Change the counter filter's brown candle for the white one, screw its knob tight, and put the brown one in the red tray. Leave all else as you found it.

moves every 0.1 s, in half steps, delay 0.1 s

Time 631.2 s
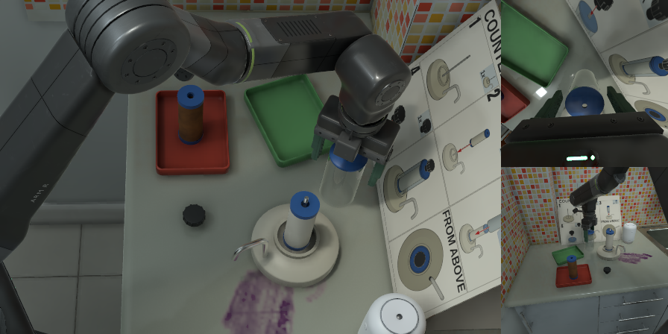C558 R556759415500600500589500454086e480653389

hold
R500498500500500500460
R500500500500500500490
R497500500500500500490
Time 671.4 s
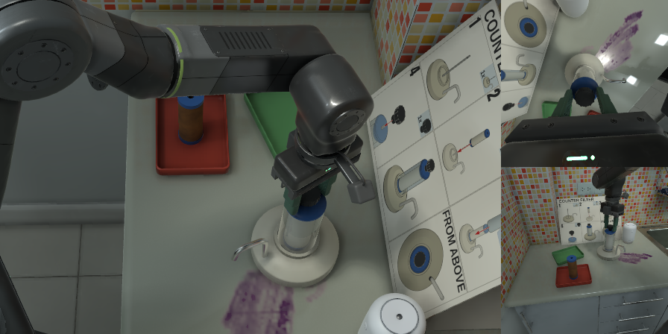C558 R537739389500600500424500435046e460633371

R497498500500396500500
R497498500500396500500
R499498499500396500500
R499500499500396500500
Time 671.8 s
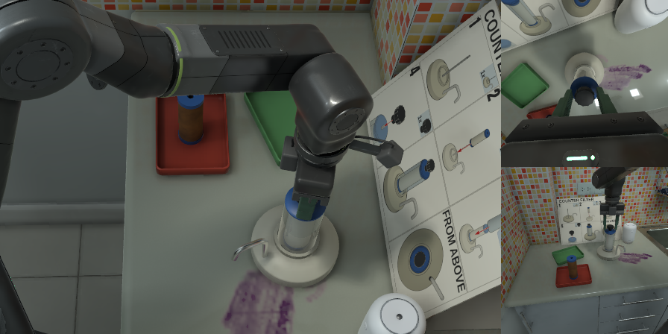C558 R537739390500600500493500400046e460633371

R497500500500396500500
R497498500500396500500
R499498499500396500500
R499498499500396500500
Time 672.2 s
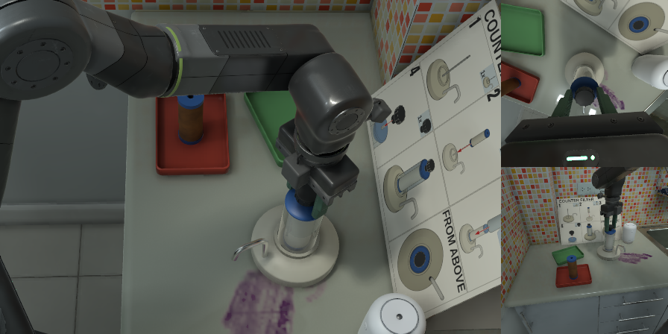C558 R537739389500600500567500425046e460633371

R497500500500396500500
R497498500500396500500
R499498499500396500500
R500498500500396500500
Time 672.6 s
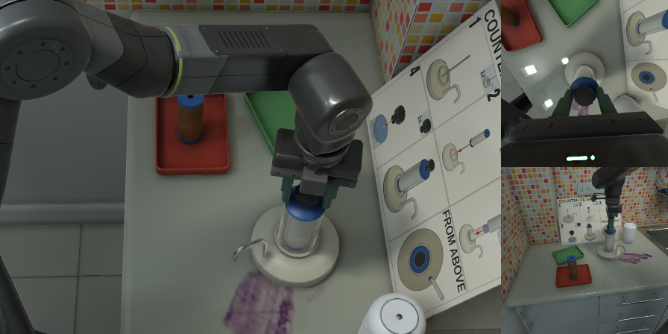C558 R537739389500600500600500495046e460633371

R499500501500396500500
R497500500500396500500
R497498500500396500500
R499498499500396500500
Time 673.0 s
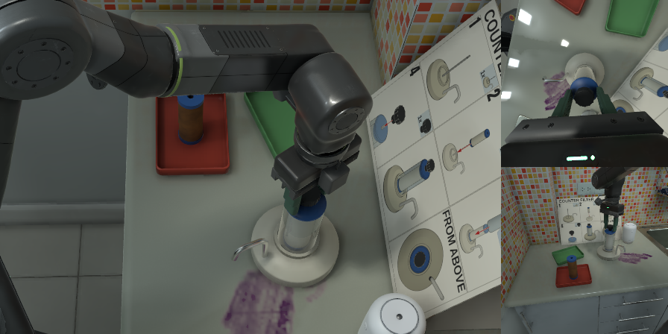C558 R537739390500600499573500568046e460633371

R499498499500396500500
R499498499501402501500
R497498500501440501500
R497500500501480499500
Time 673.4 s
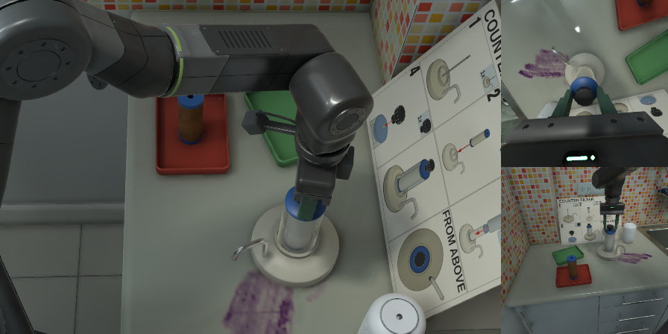C558 R537739389500600500509500600046e460633371

hold
R499498499500500500460
R499498499500500500460
R497498500500502500460
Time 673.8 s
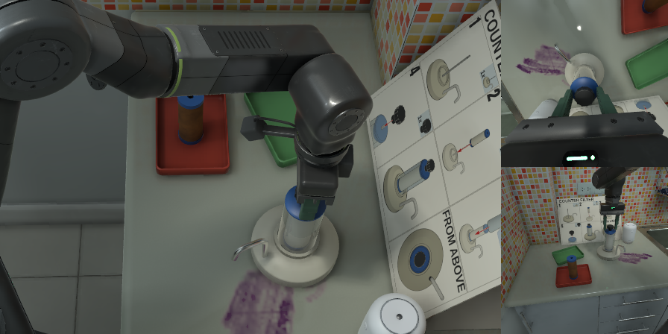C558 R537739389500600500505500600044e460633371

R497498500500502500467
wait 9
R496498501
hold
hold
R497498500500542500500
R497498500500584500500
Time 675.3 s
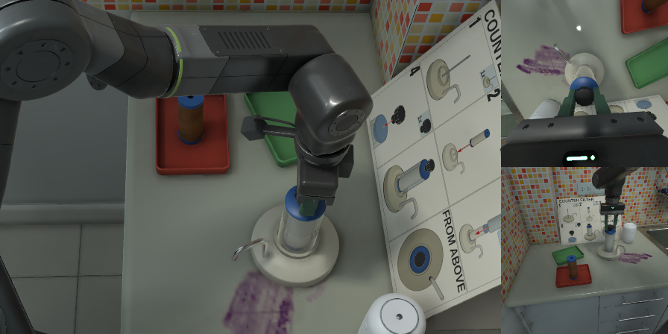C558 R537739390500600500505500600032e460632371

R497498500500600500500
R497498500500600500500
R497498500500600500500
R497498500500600500500
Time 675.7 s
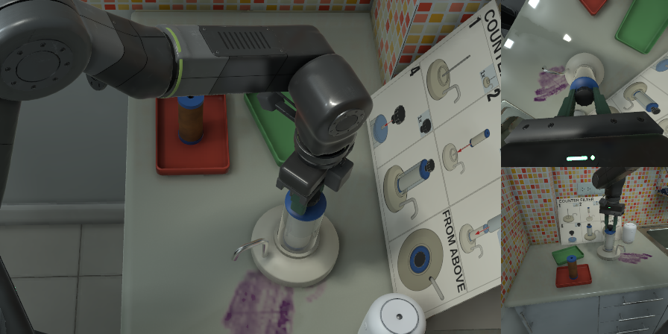C558 R537739389500600500568500573032e460632371

R497498500500600500500
R497498500499600501500
R496498501499600501500
R496498501500600500500
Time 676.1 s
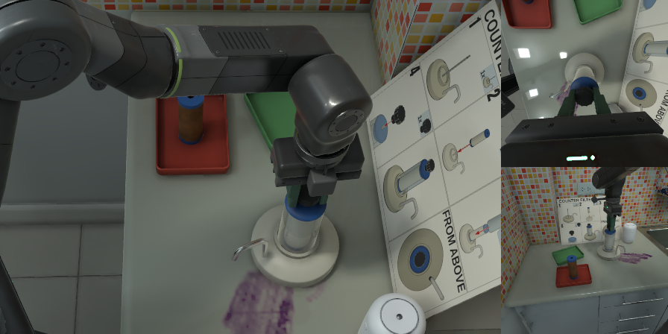C558 R537739389500600500600500505032e460632371

R496498501500600500500
R496498501500600500500
R496498501500602500500
R496498501500602500500
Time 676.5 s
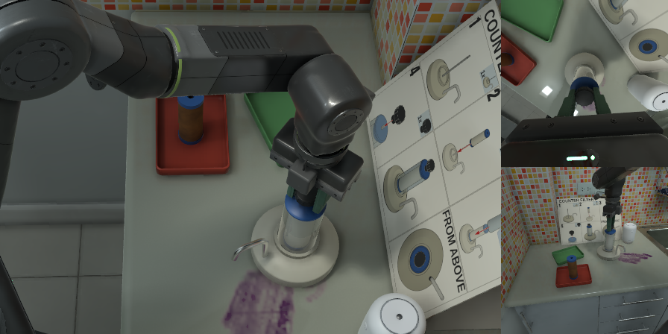C558 R537739389500600500576500435032e460632371

R496498501500600500500
R496498501500600500500
R497498500500600500500
R497498500500600500500
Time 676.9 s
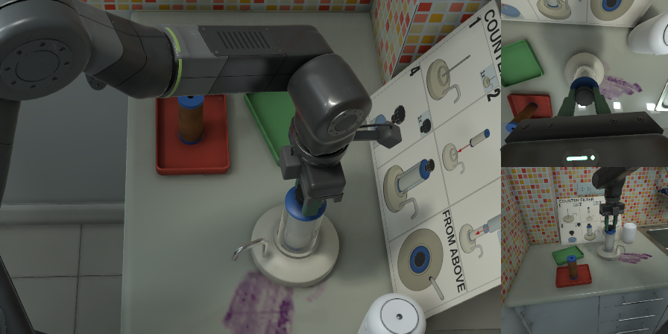C558 R537739389500600500509500400032e459632371

R497498500500600500500
R497498500500600500500
R497498500500600500500
R497498500500598500500
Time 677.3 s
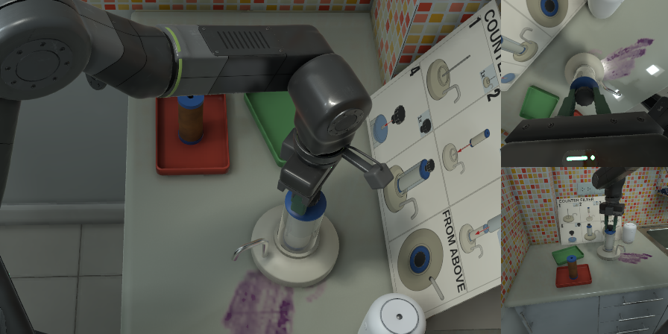C558 R537739390500600500437500422032e460632371

R497498500500590500500
R497498500500580500500
R497498500500576500500
R497498500500574500500
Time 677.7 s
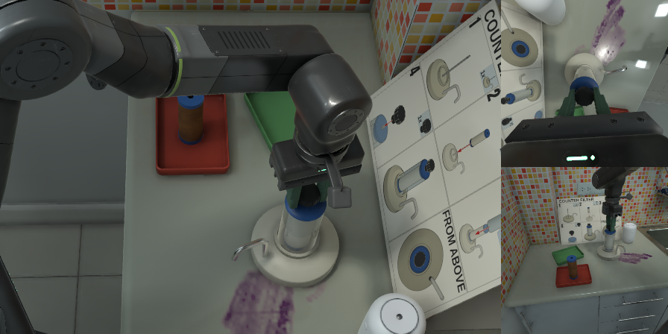C558 R537739390500600500402500478032e460632371

R497498500500574500500
R497498500500572500500
R497498500500548500500
hold
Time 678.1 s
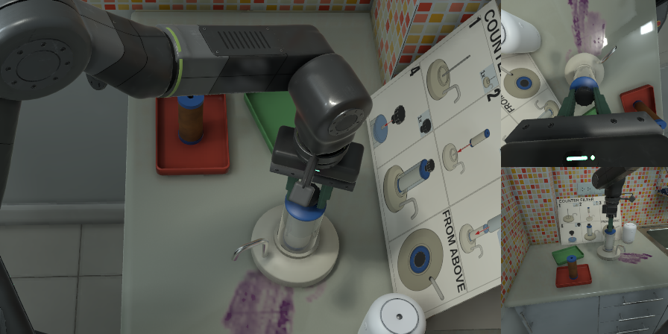C558 R537739390500600500405500530032e460633371

hold
hold
R497500500500506500538
hold
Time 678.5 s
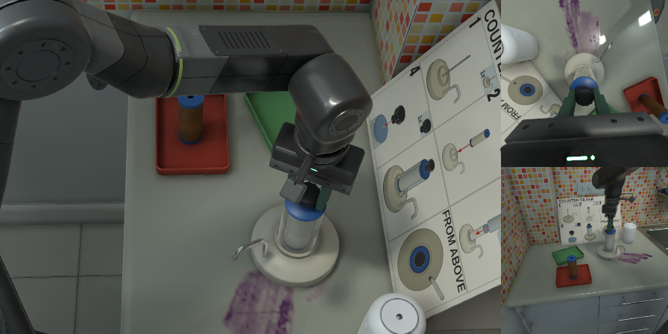C558 R537739390500600500407500537032e460633371

R497500500500504500500
hold
hold
hold
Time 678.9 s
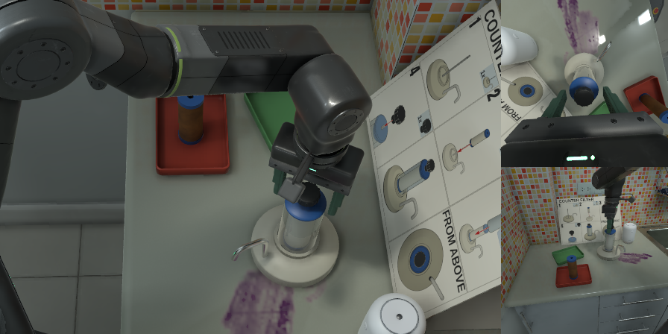C558 R537739390500600500408500538070e460633371

R499482499
R497456500
R486432496
R467418490
R445420480
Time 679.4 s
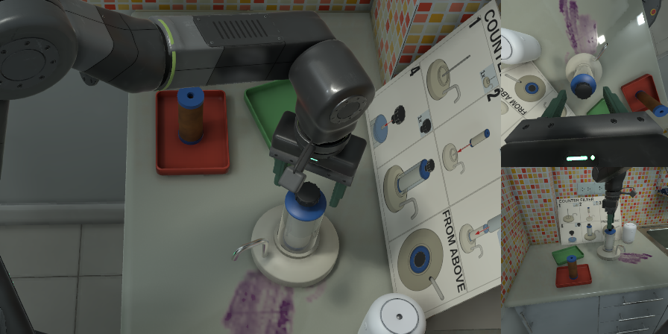C558 R536731389500600500408500539070e456630369

R424436471
R411452469
R407462468
R417472470
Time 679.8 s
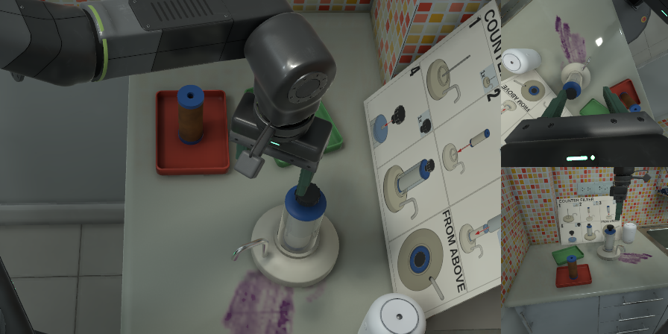C558 R521716384501600500408500539070e438623361

R435480475
R460488485
R483494496
hold
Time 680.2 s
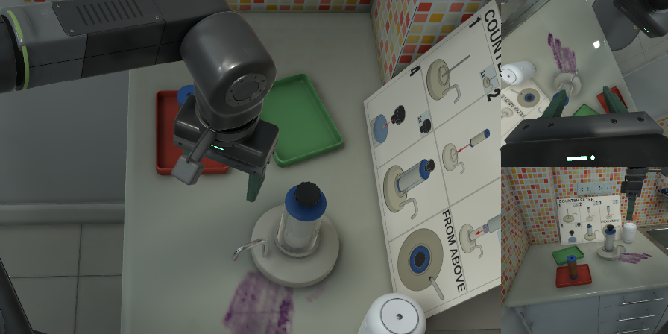C558 R507712379501600500408500539070e424620355

R500500500
hold
hold
hold
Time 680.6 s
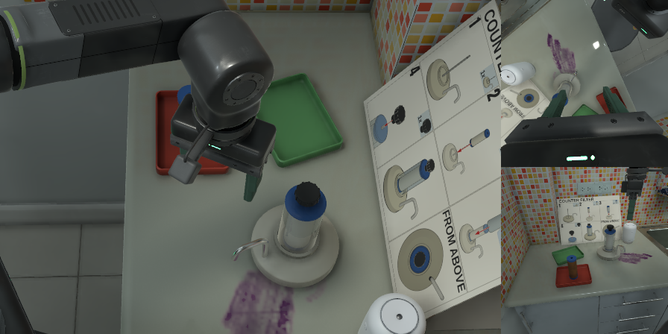C558 R506711379500600500408500539070e423620355

R500500500
hold
R500500500
hold
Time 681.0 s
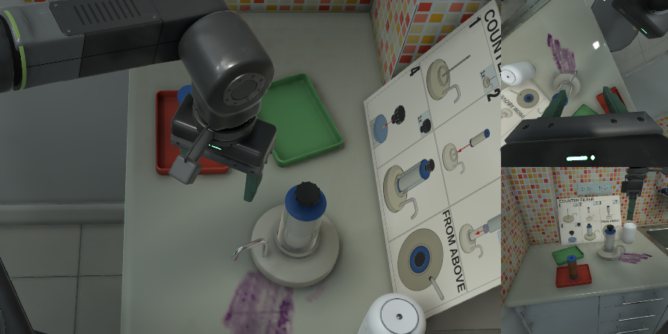C558 R506711379500600500408500539070e423620355

hold
hold
hold
hold
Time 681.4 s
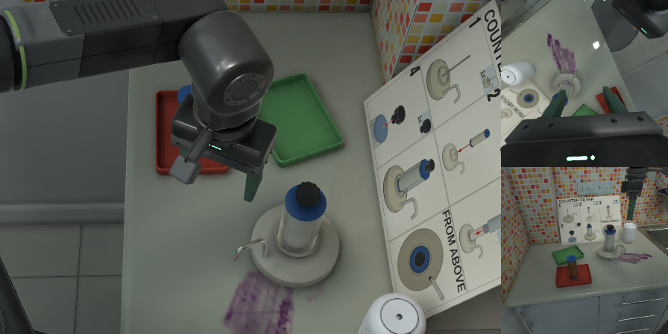C558 R506712379500600500408500539070e423620355

done
